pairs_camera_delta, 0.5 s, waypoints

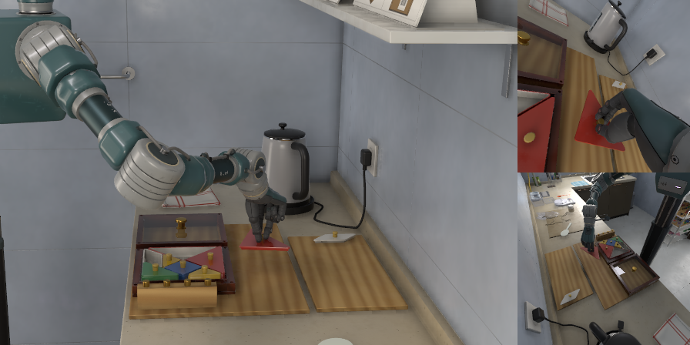R 5 139 1863, 2 95 31, 43 -29 86, 4, tips 14 36 125, 25 55 126, 6 54 125, -10 43 56, -22 41 51. Base. Camera 744, 2 -96 -27

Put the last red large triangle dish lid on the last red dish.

position x=-90 y=-17 z=+16 rotation rx=+1.8 ry=-31.5 rz=-8.8 grip=-4 thumb thumb_x=+3 thumb_y=+13 thumb_z=-4 index index_x=-3 index_y=-10 index_z=-3 middle middle_x=+0 middle_y=-5 middle_z=-3 ring ring_x=+0 ring_y=-1 ring_z=+0 little little_x=+1 little_y=-1 little_z=+1 | base forward=+0 left=+0 turn_left=+0.0
